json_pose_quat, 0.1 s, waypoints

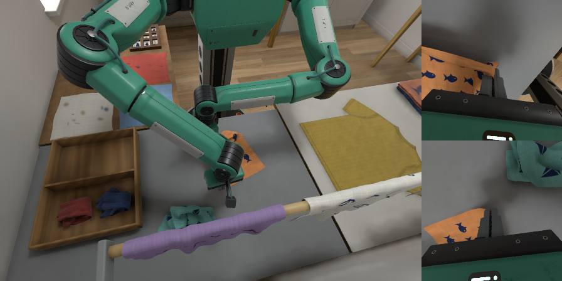R 627 -178 67, 0 0 -100, 6 -100 0, 2. L 422 -188 70, -1 0 -100, -97 -25 1, 2. Base. Camera 826 -283 719, -50 15 -85, 24 97 3
{"right": {"position": [0.627, -0.178, 0.067], "rotation": [0.002, 1.000, 0.028, 0.000], "gripper": 0.002}, "left": {"position": [0.422, -0.188, 0.070], "rotation": [0.005, 0.790, -0.614, -0.005], "gripper": 0.002}, "base": [0.000, 0.000, 0.000]}

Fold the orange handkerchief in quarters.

{"right": {"position": [0.627, -0.182, 0.067], "rotation": [0.001, 1.000, 0.025, 0.000], "gripper": 0.000}, "left": {"position": [0.421, -0.191, 0.069], "rotation": [0.005, 0.789, -0.614, -0.003], "gripper": 0.000}}
